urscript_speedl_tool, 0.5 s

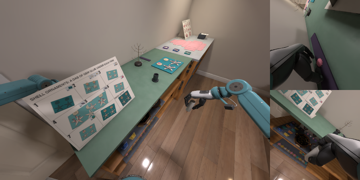R 341 454 330, -8 100 -5, -76 -3 65, 21, tips 15 27 124, 21 63 125, 4 63 125. L -458 473 456, -28 95 14, -46 0 -89, 25, tips 16 -19 106, 16 -74 108, 6 -43 74. Base. Head 10 44. Camera 494, 0 70 72, 100 0 0

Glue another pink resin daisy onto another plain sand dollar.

speedl(in_tool([0.000, 0.000, 0.000, 0.00, 0.00, 0.00]), a=5) # right
rq_move(239) # right
set_thumb([0.000, 0.000, 0.000]) # right
set_index([0.000, 0.000, 0.000]) # right
set_middle([0.000, 0.000, 0.000]) # right
speedl(in_tool([0.006, 0.000, 0.021, 0.00, 0.00, 0.00]), a=5) # left
rq_move(190) # left
set_thumb([0.000, 0.000, 0.000]) # left
set_index([0.000, 0.000, 0.000]) # left
set_middle([0.000, 0.000, 0.000]) # left
set_base([0.000, 0.000, 0.000])
set_head([0.00, 0.00])
